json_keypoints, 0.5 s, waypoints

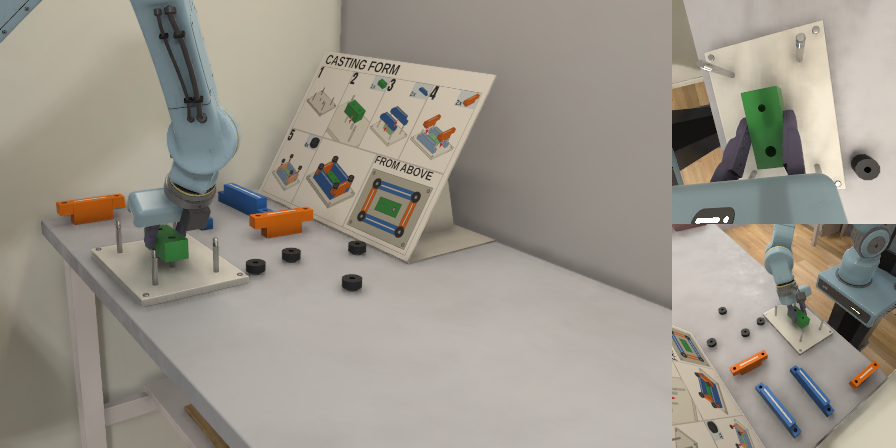R 468 65 51, 0 54 -84, 100 -1 0, 34. Camera 87 -837 390, 57 76 -31, 81 -59 4
{"arm": {"points": [467.8, -0.2, 151.8, 441.3, 65.1, 51.0, 495.1, 64.5, 50.8]}}

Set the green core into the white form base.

{"arm": {"points": [467.9, -0.2, 136.3, 445.9, 65.1, 35.5, 490.7, 64.6, 35.4]}}
